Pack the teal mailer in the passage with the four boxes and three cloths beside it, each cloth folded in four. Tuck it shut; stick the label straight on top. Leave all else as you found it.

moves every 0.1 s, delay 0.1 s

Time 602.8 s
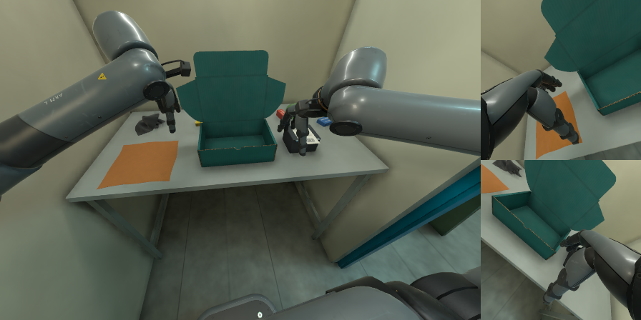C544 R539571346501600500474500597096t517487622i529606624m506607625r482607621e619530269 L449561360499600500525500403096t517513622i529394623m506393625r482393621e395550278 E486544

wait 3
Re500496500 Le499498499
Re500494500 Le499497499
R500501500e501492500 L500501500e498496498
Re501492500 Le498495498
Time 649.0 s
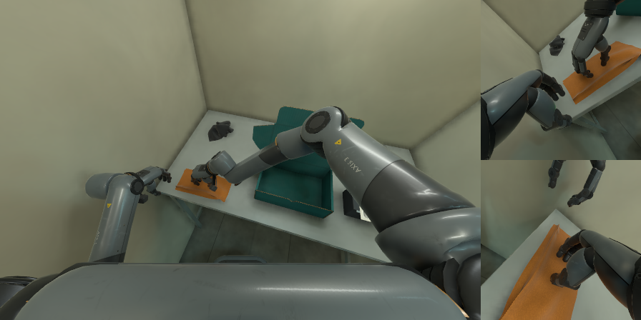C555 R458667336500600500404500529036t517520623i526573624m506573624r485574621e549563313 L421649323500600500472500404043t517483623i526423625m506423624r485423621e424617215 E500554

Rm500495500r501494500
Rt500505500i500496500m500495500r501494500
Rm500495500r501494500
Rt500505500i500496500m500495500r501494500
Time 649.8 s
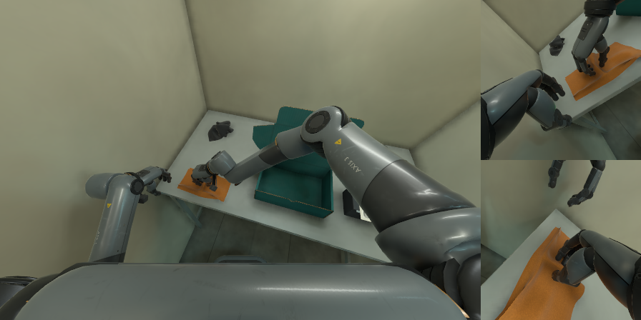C555 R459667336500600500404500529018t516527624i525563624m506560625r486558621e548563313 L421649323500600500472500404043t517483623i526423625m506423624r485423621e424617215 E500554

R500505500t500506500i500496500m500495500r501494500
Rt500506500i500496500m500495500
Rt500507500i500496500m500495500r500495500
Ri500496500m500494499r500496500
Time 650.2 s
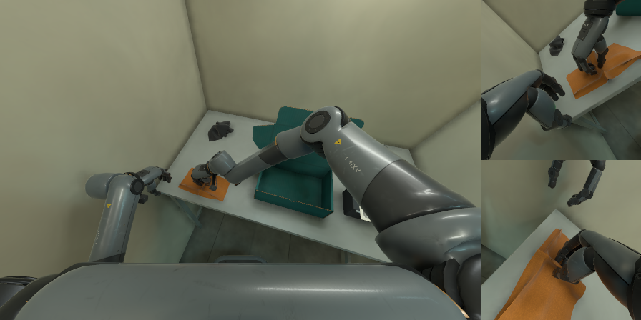C555 R458667336500600500404500529008t516532624i525559625m506554625r487551621e548563314 L421649323500600500472500404043t517483623i526423625m506423624r485423621e424617215 E500554

Rt501502499i500495500m500494500
Ri500495500m500495500
Ri499494500
Ri499494500
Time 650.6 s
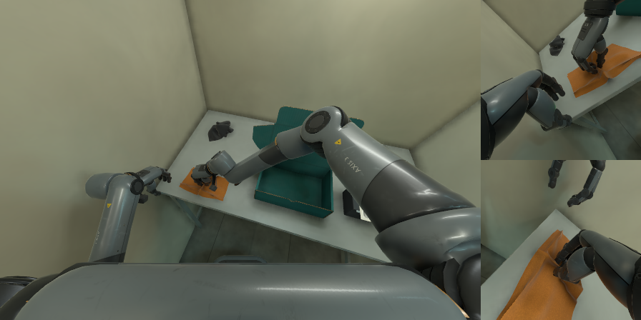C555 R458667336500600500404500529002t516533624i524554625m506548625r487548621e548563313 L421649323500600500472500404043t517483623i526423625m506423624r485423621e424617215 E500554

Ri499494499
Rt502515496i499492497m500496498
Rt504528490i499487494m500492496
Rt505537483i499482490m500489494 L500500501
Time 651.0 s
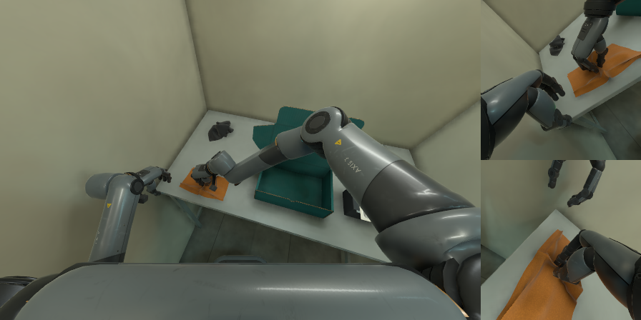C555 R458667336500600500404500529000t516533624i524550625m506548625r487548621e549563313 L421649323500600500472500404043t517483623i526423625m506423624r485423621e424617215 E500554

hold
R501505500
hold
hold
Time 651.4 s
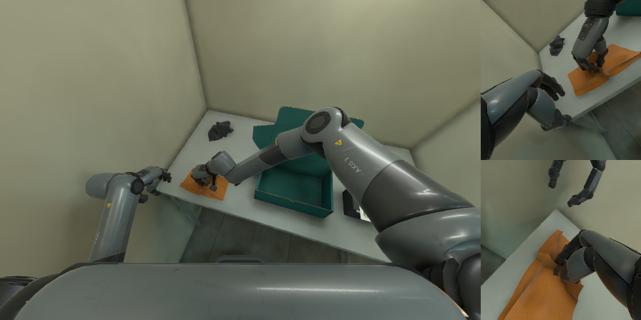C555 R458667336500600500404500529000t517535623i524549624m506549625r487548621e549563313 L421649323500600500472500404043t517483623i526423625m506423624r485423621e424617215 E500554

hold
hold
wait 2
R501497500
R501489500
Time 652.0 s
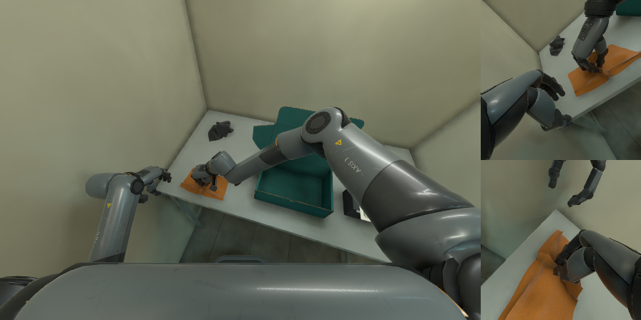C555 R458667336500600501404500529000t517535624i524549624m506549625r487548621e549563313 L421649323500600500472500404043t517483623i526423625m506423624r485423621e424617215 E500554

R500484501t505535483i499482491
R500481500
R500478499
R500475499t505535483
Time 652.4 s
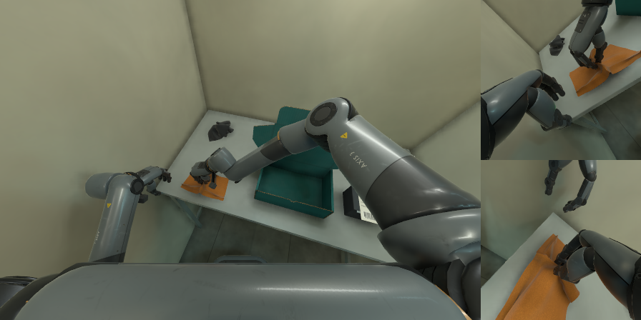C555 R459661336500600500404500529000t517535623i524549624m506550626r487548621e550557314 L421649323500600499472500404043t517483623i526423625m506423624r485423621e424617215 E500554

R500474500i498481491
R501473500
R501473499
R500473499
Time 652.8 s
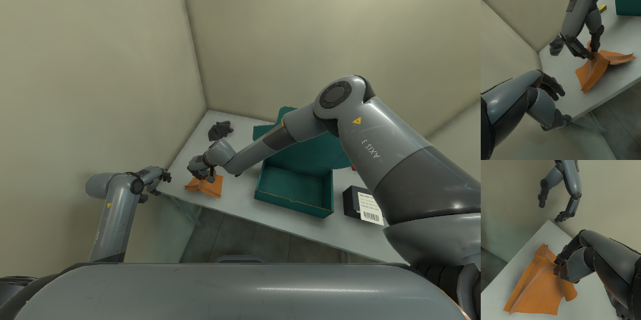C555 R459650336500600500404500529000t516535623i524549624m506550626r487548621e551547315 L421649323500600500472500404043t517483623i526423625m506423624r485423621e424617215 E500554

R500473500
R501474500
R501474500
R501476499
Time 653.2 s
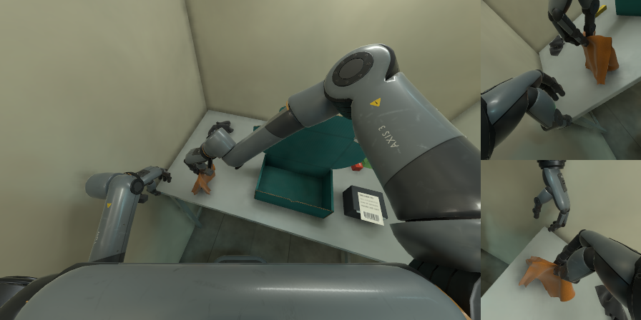C555 R459638336500600500404500529000t516535623i524549624m506550626r487548621e551535314 L421649323500600500472500404043t517483623i526423625m506423624r485423621e424617215 E500554

R500484500
R500495500
R500500500
hold
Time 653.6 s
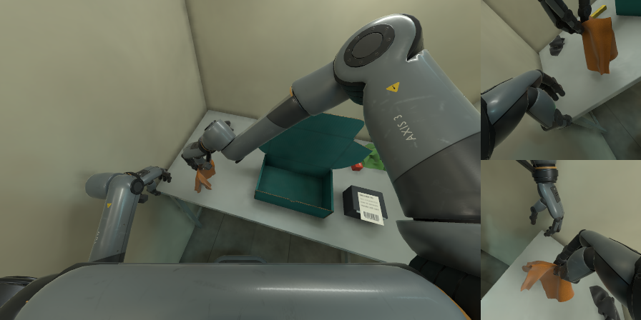C555 R459632336500600500404500529000t516535623i524549624m506550626r487548621e551528313 L421649323500600500472500404043t517483623i526423625m506423624r485423621e424617215 E500554

hold
hold
hold
hold
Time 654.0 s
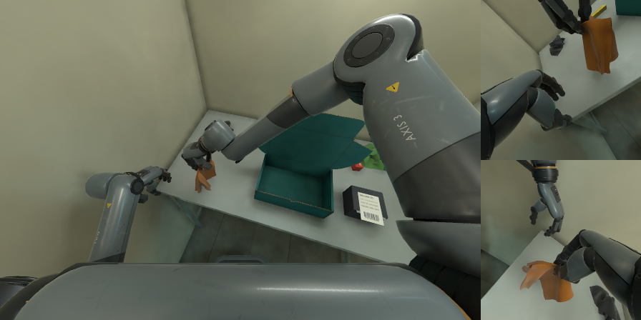C555 R459632335500600500404500529000t516535623i524549624m506550626r487548621e550528313 L421649323500600500472500404043t517483623i526423625m506423624r485423621e424617215 E500554

hold
hold
hold
hold
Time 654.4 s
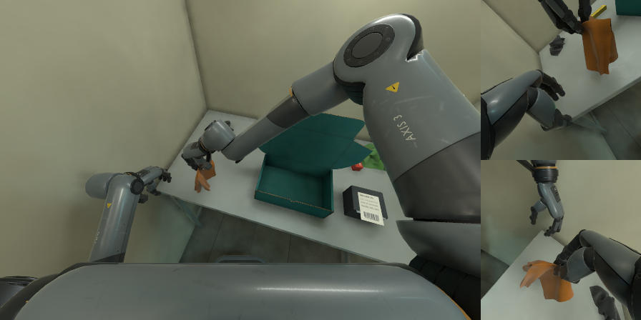C555 R459632335500600500404500529000t516535623i524549624m506550626r487548621e551528313 L421649323500600500472500404043t517483623i526423625m506423624r485423621e424617215 E500554

hold
hold
hold
hold
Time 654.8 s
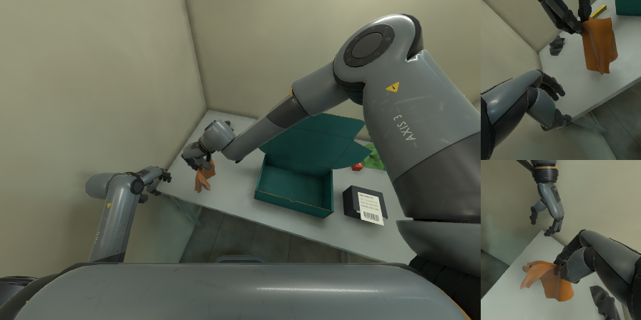C555 R459632335500600500404500529000t516535623i524549624m506550626r487548621e550528313 L421649323500600500472500404043t517483623i526423625m506423624r485423621e424617215 E500554

hold
hold
hold
hold
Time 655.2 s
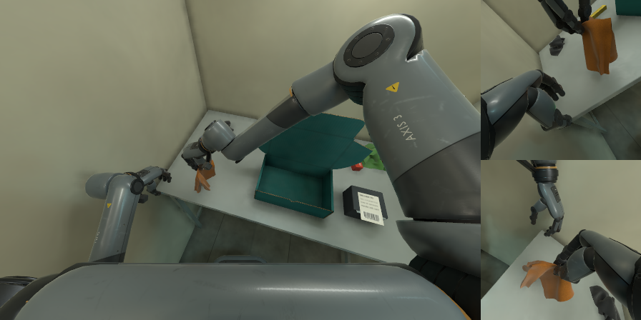C555 R459632335500600500404500529000t516535623i524549624m506550626r487548621e550528313 L421649323500600500472500404043t517483623i526423625m506423624r485423621e424617215 E500554

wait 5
Re508507502
Re515516504
Re519520504
Re518526504
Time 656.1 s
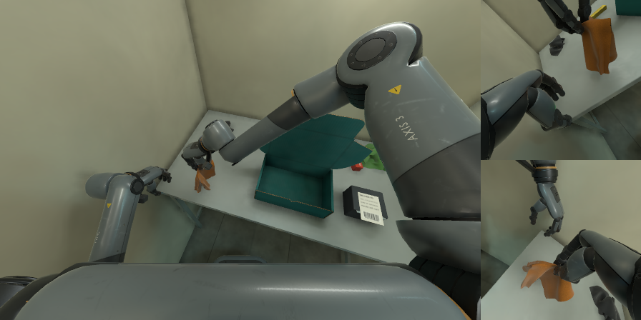C555 R459632335500600500404500529000t516535623i524549624m506550626r487548621e554531314 L421649323500600500472500404043t517483623i526423625m506423624r485423621e424617215 E500554

Re521532503
R501501500e522538501
R501501500e521543498
Re520545495
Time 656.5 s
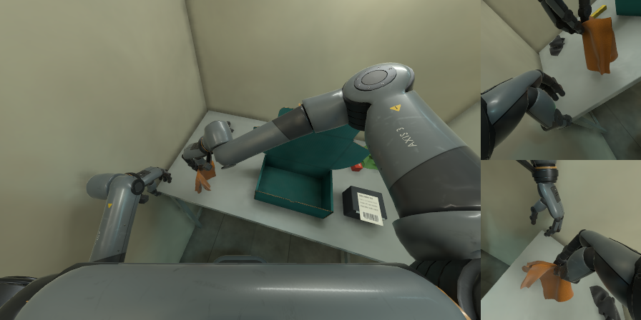C555 R459632335500600500404500529000t516535623i524549624m506550626r487548621e562545315 L421650323500600499472500404043t517483623i526423625m506423624r485423621e424617215 E500554

Re516547492
R501501500e511549489
Re507549486
Re502549483
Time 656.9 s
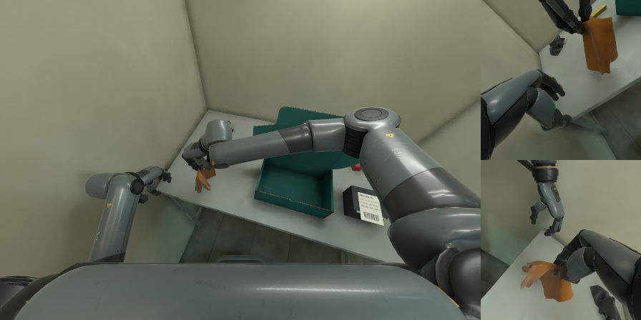C555 R459632335500600500404500528000t516535623i524549624m506550626r487548621e569564312 L421649323500600500472500404043t517483623i526423625m506423624r485423621e424617215 E500554

Re497552479
R500501500t505535483e493547477
R501501500e494529484
Re497511494
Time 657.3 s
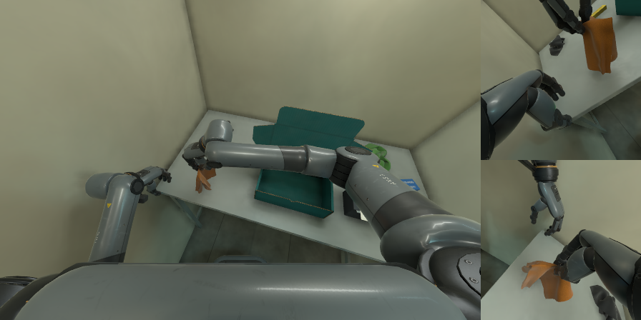C555 R459632335500600500404500528000t516535623i524549624m506550626r487548621e569585303 L421649323500600499472500404043t517483623i526423625m506423624r485423621e424617215 E500554

hold
L500500500
hold
hold
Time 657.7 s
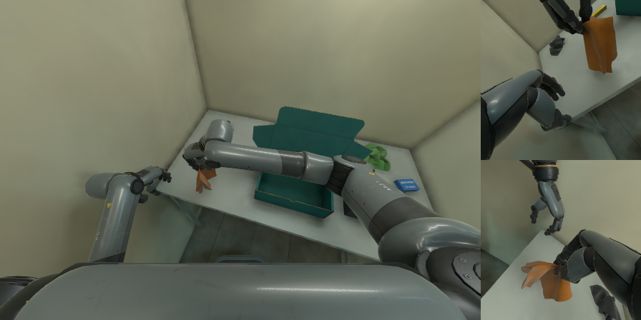C555 R459632336500600501404500528000t516536623i524549624m506550626r487548621e568588301 L421649323500600499472500404043t517483623i526423625m506423624r485423621e424617215 E500554

hold
hold
R512491500
R525481501
R531476501499500500500
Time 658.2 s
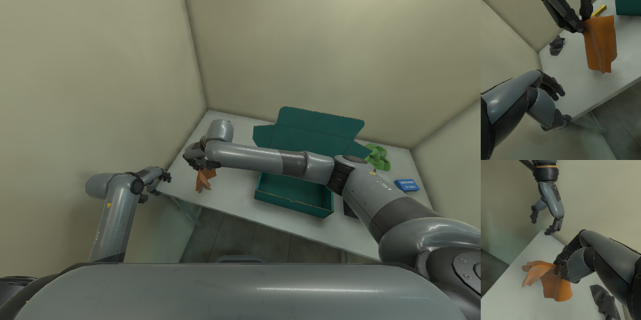C555 R461630336500600501404500528000t516536623i524549624m506550626r487548621e570588301 L421649323500600500472500404043t517483623i526423625m506423624r485423621e424617215 E500554

R531477500
R530477500
R530478501
R531480501
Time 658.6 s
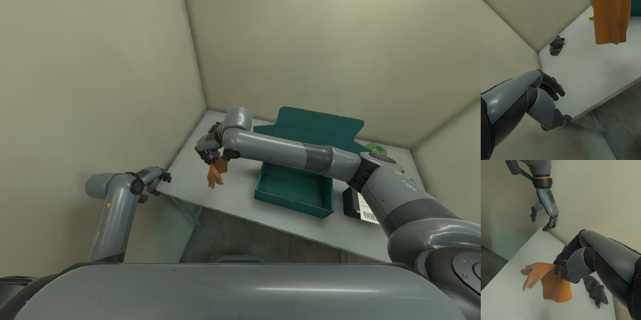C555 R474620336500600500404499529000t516536623i524549624m506550626r487548621e582584300 L421649323500600500472500404043t517483623i526423625m506423624r485423621e424617215 E500554

R534483500
R537487500
R539491500
R542495500
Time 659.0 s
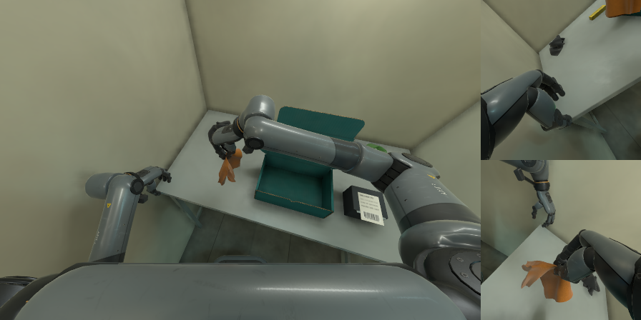C555 R489613336500600500404500528000t516536623i524549624m506550626r487548621e594579296 L421649323500600500472500404043t517483623i526423625m506423624r485423621e424617215 E500554

R544498500
R544499500
R544499499
R544499499
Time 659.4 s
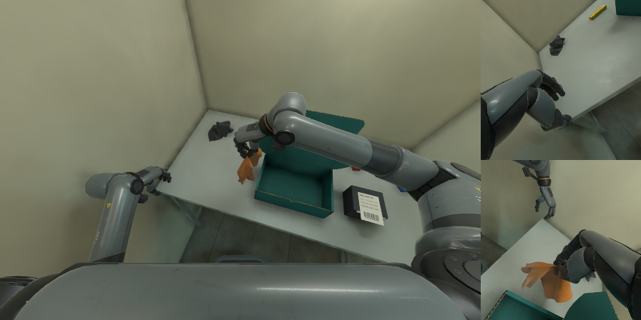C555 R507612336500600500404500528000t516536623i524549624m506550626r487548621e608575286 L421649323500600500472500404043t517483623i526423625m506423624r485423621e424617215 E500554

R544499500
R544499500e523479473
R544498500
R543499499
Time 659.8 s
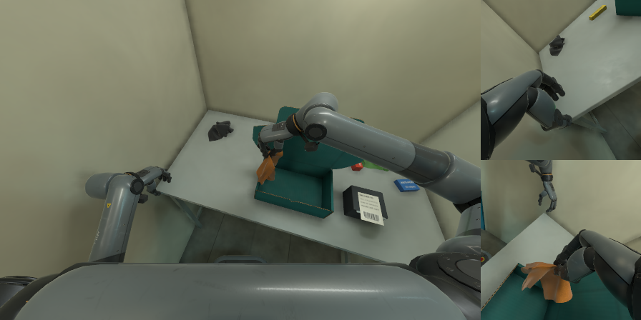C555 R526611336500600500404500528000t516536623i524549624m506550626r487548621e619568274 L421649323500600500472500404043t517483623i526423625m506423624r485423621e424617215 E500554

R542501497
R541502495
R539504494
R538505492
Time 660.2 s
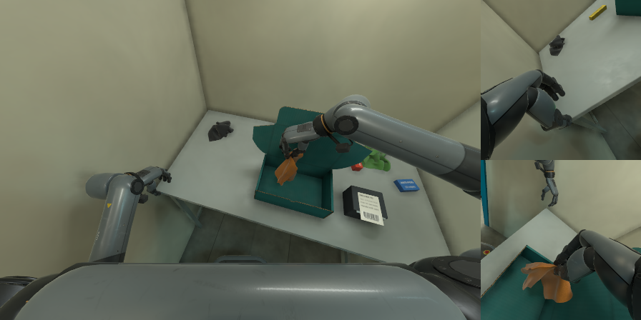C555 R545612335500600500404500528000t516536623i524549624m506550626r487548621e625559263 L421649323500600500472500404043t517483623i526423625m506423624r485423621e424617215 E500554

R537506491500500499500
R536507491
R536507490500500500500e502473482
R534508491e500472486
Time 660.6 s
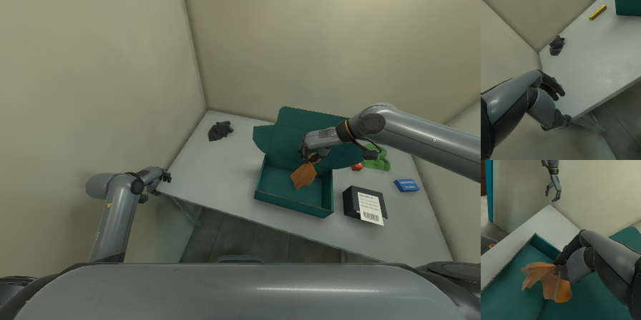C555 R561614332500600500404500528000t516536623i524549624m506550626r487548621e628549252 L421649323500600500472500404043t517483623i526423625m506423624r485423621e424617215 E500554

R531509492e499478489
R526513493
R521516494
R517517495
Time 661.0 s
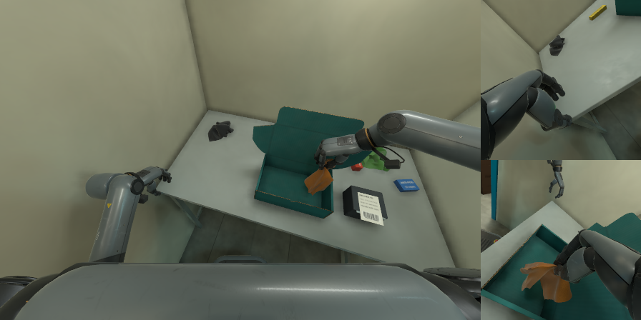C555 R574619328500600500404500528000t516536623i524549624m506550626r487548621e628540247 L421649323500600500472500404043t517483623i526423625m506423624r485423621e424617215 E500554

R514518496
R511517496
R510515496500500499500
R509514497
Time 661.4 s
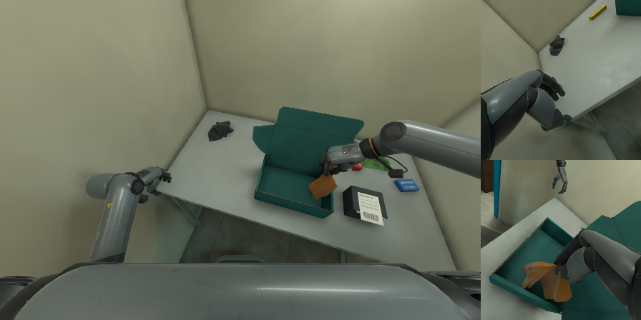C555 R580626326500600500404500528000t516536623i524549624m506550626r487548621e629541246 L421649323500600500472500404043t517483623i526423625m506423624r485423621e424617215 E500554

R509513497
R508511497
R506510498
R504507499
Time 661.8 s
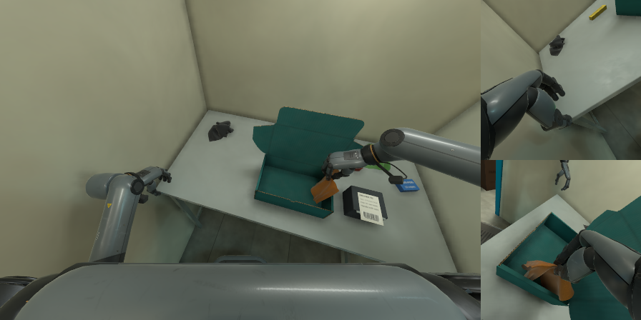C555 R584632325500600500404500528000t516536623i524549624m506550626r487548621e629544246 L421649323500600500472500404043t517483623i526423625m506423624r485423621e424617215 E500554

R503504499
hold
hold
hold
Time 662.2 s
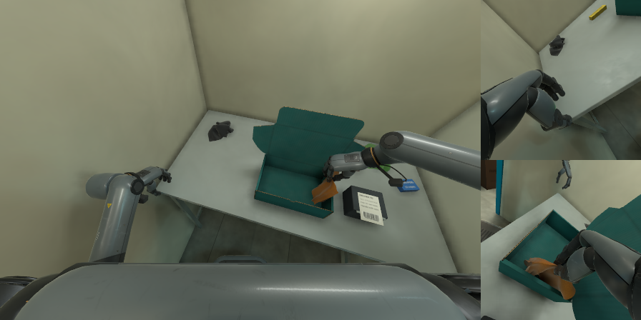C555 R586634325500600500404500528000t516536623i524549624m506550626r487548621e629545245 L421649323500600500472500404043t517483623i526423625m506423624r485423621e424617215 E500554

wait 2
R496504501
R492508502
R491509503
R491509503
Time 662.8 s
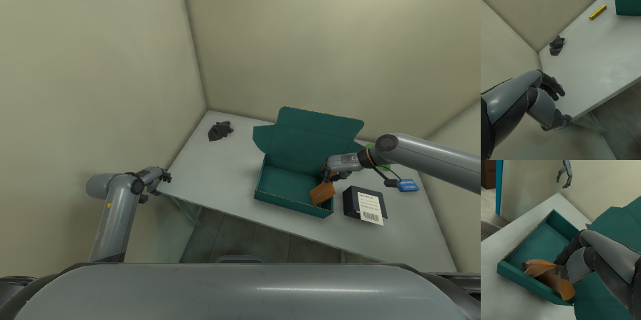C555 R583636325500600500404500528000t516536623i524549624m506550626r487548621e629547246 L421649323500600500472500404043t517483623i526423625m506423624r485423621e424617215 E500554

R490511503
R489512503
R488513503
R488513503
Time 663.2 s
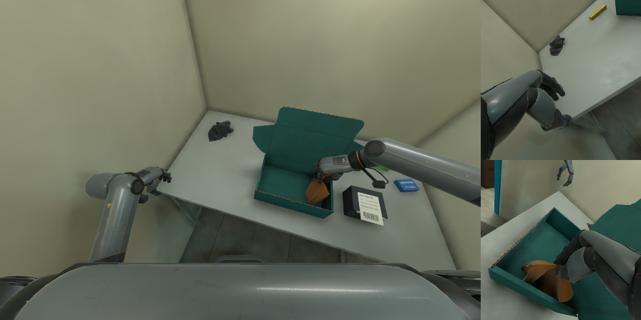C555 R579641327500600500404500528000t516536623i524549624m506550626r487548621e629554248 L421649323500600500472500404043t517483623i526423625m506423624r485423621e424617215 E500554

R489513503
R489513503
R488512504
R488512504
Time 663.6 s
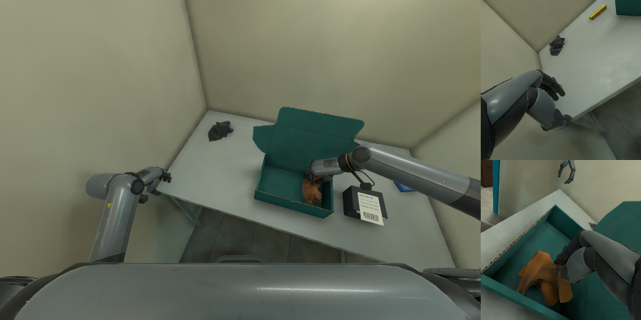C555 R574647328500600500404500528000t516536623i524549624m506550626r487548621e628560250 L421649323500600500472500404043t517483623i526423625m506423624r485423621e424617215 E500554

R489513503
R489513503
R489513503
R488513503
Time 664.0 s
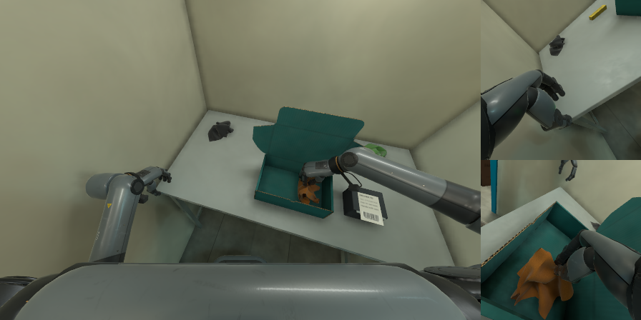C555 R569652330500600500404500528000t516536623i524549624m506550626r487548621e627567252 L421649323500600500472500404043t517483623i526423625m506423624r485423621e424617215 E500554

R488513504
R489513504
R489513503
R489513503
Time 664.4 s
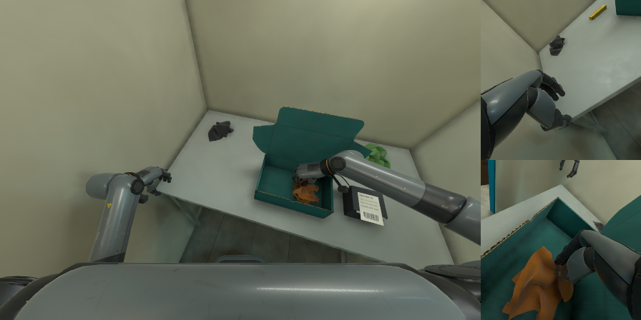C555 R564658331500600500404500528000t516536623i524549624m506550626r487548621e624573255 L421649323500600500472500404043t517483623i526423625m506423624r485423621e424617215 E500554

R488513503
R489512503
R493507502
hold
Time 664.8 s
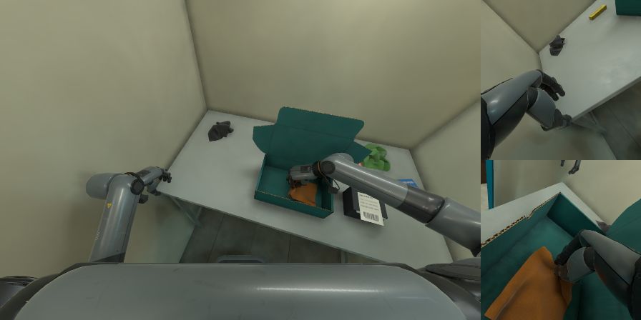C555 R560663333500600500404500528000t516536623i524549624m506550626r487548621e622579257 L421649323500600500472500404043t517483623i526423625m506423624r485423621e424617215 E500554

hold
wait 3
R499500500t505532485i499483492m500489493r500501500
R498500500t503522493i499492496m500495496r500503500
R498499501t501503499i501509501m500509500r499510500
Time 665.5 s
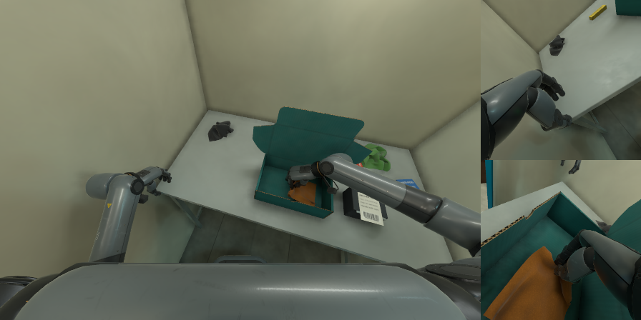C555 R559663333500600500404500528000t516536623i524549624m506550626r487548621e621579257 L421649323500600500472500404043t517483623i526423625m506423624r485423621e424617215 E500554

R498499501t501503500i501506500m500505499r499506500
R498500501t501496500i501510499m500509498r499510500
R497500501t501497501i500505500m500503499r500503500
Rt500492500i501507500m500507500r499507500
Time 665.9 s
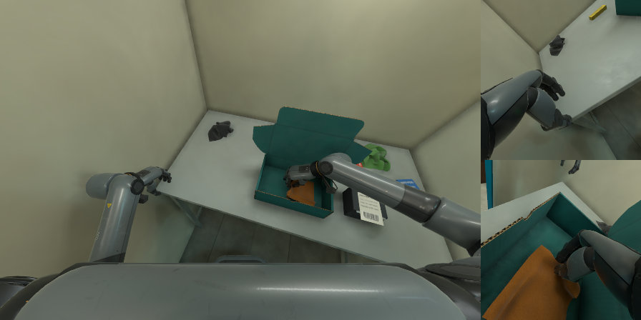C555 R558663333500600500404500528002t517538623i524556624m506557625r487556621e621579258 L421649323500600500472500404043t517483623i526423625m506423624r485423621e424617215 E500554

R498499500t500496500i500503500m500502500r500503500
R498499500t500492500i501507500m500507500r499508500
R498499501t500490500i501509500m500509500r499509500
Rr499508500
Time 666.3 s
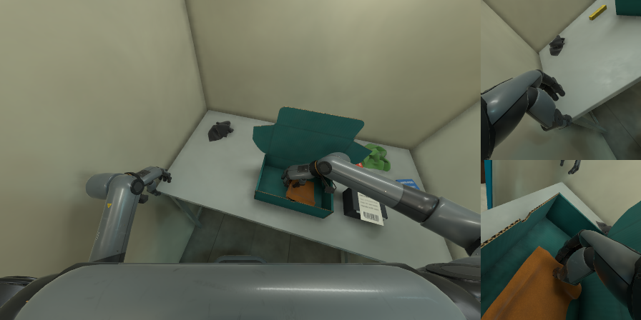C555 R557663333500600500404500528015t517531623i525563624m506563624r486563621e621580258 L421649323500600500472500404043t517483623i526423625m506423624r485423621e424617215 E500554

R499500500t500495500
Rm500502500r500502500
R500498499t500499500i500502500m500502500r500502500
R499488500t500499500
